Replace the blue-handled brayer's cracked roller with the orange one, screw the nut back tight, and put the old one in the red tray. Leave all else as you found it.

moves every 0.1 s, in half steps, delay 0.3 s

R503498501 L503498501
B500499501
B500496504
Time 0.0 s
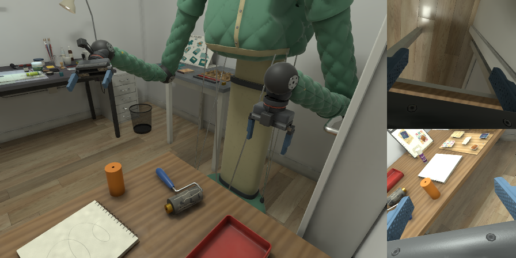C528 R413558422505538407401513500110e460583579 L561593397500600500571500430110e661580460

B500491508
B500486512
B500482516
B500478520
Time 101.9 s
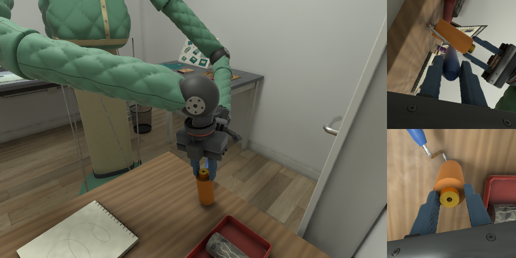C528 R509592357513599507595490470034e380510378 L518599393480512403517403484023e536553567

R497498503486392494500
R497498503488398492500
R496498501492436494500
R497498500496474498500
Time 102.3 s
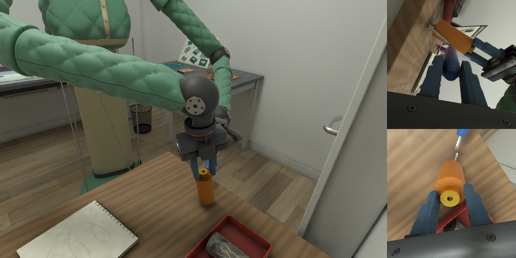C528 R509592357512599507587486548034e380507377 L518599393480512403517403484023e536553567

hold
R499498501500500500466
hold
hold
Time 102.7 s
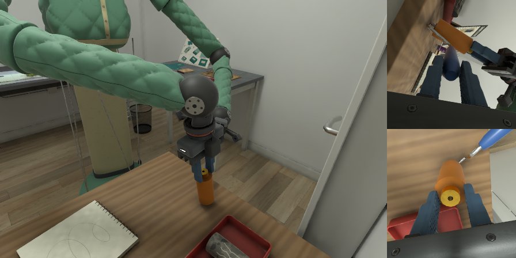C528 R509592357513599507569486571034e380507376 L518599393480513403517403484023e536553567

hold
hold
hold
R496498501505544503500
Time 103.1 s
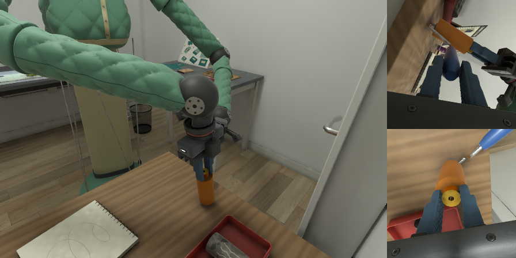C528 R509592357513599507569486571023e380507376 L518599393480512403517403484023e536553567

R496498501511586506500
R499498501514604509500e520522520
R499498501514608509500
R497498503512608508500
R497498503512608508500
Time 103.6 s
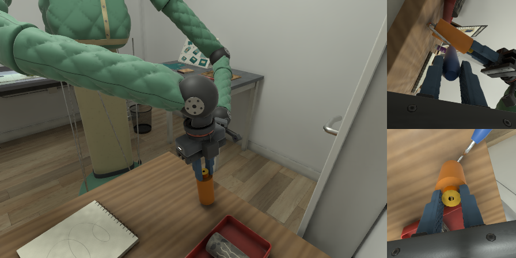C528 R509592357513599507590485540023e380508377 L518599393480512403517403484023e536553567

R497498503514608506500
R499498501514608506500
R499498501514608509500
R499498501514608509500
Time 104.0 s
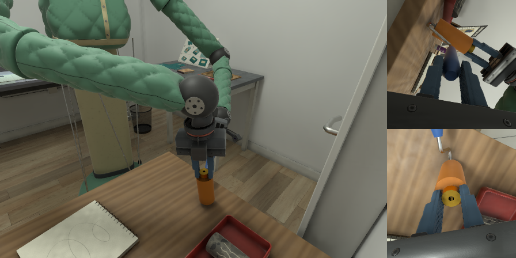C528 R509592357513599507593491465023e379511378 L518599393480512403517403484023e536554567

R497498503512608508500
R497498503512606508500
R499498501514606506500e517524519
R499498501514606506500
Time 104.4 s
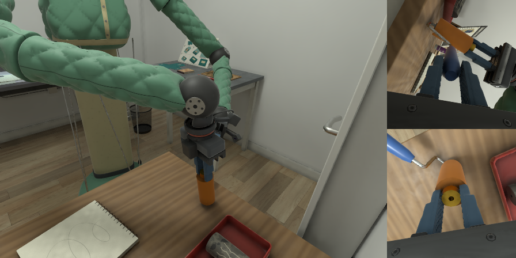C528 R509592357512599507542501409023e380513379 L518599393480512403517403484023e536553567

R499498501511608506500
R499498501511606506500
R497498500512608508500
R497498500512606508500
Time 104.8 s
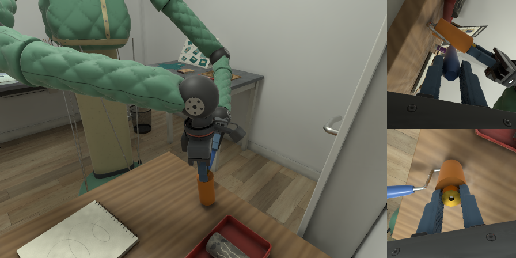C528 R509592357512599508468511406023e379517380 L518599393480512403517403484023e536553567

R497498500511588506500
R497498500507568505500
R497498500507558505500
R497498500507556505500
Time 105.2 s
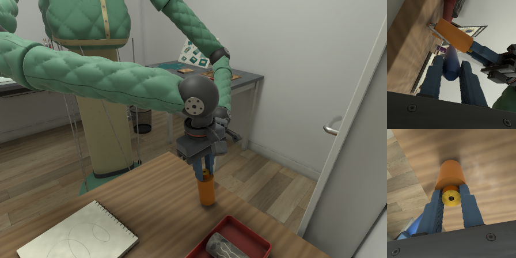C528 R509592357513599507413515454023e379520382 L518599393480512403517403484023e536553567

R497498500507556505500e522516518
R497498500507558505500
R496498498507556505500
R496498498507554505500
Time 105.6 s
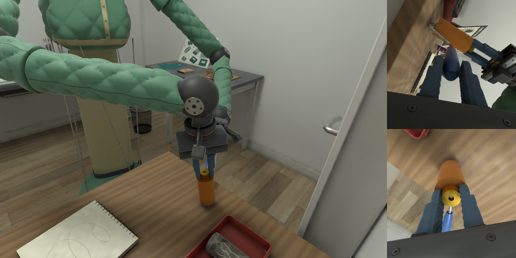C528 R509592357513599507402514489023e379522383 L518599393480512403517403484023e536553567

R497498500504542504500
R497498503503528503500
R497498503501520501500
R496498501503518500500
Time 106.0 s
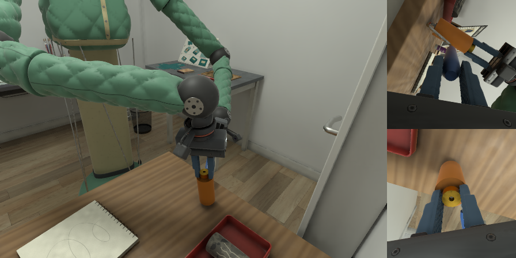C528 R509592357513599507406509533023e379525384 L518599393480512403517403484023e536554567

R496498501501518501500
R497498500501520501500
R497498500504532502500
R496498501507548505500
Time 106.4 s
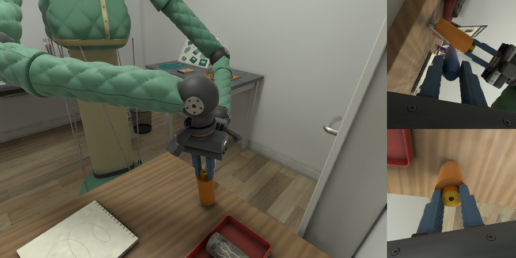C528 R509592357513599507412508547022e379526385 L518599393480512403516403484023e536554567

R496496501500498500500 L499496501
hold
hold
L496496501
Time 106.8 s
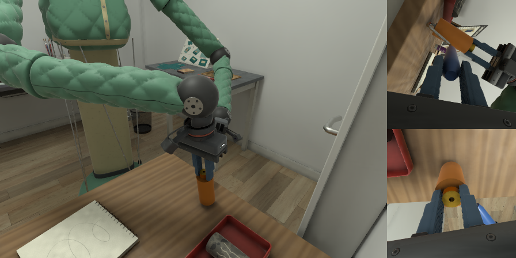C528 R509592357512599507424505564023e379527385 L518599392480513403516403484023e536553567

hold
R497496503500500500522
hold
hold
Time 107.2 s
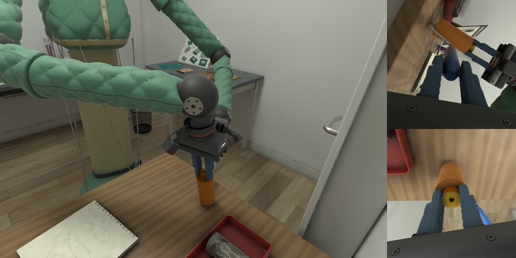C528 R509592357513599507418507556022e379526385 L518599393480513403517403484023e537553567

hold
hold
hold
hold
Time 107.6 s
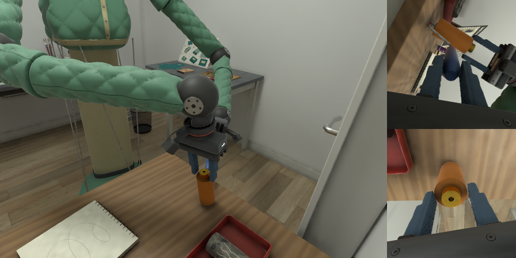C528 R509592357512599507418506556044e379526385 L518599393480513403517403484023e536553567

R497488500
R494474500
R485450498497494497500
R473430497492484494500
R452432495482464489500
R432454496471444483500
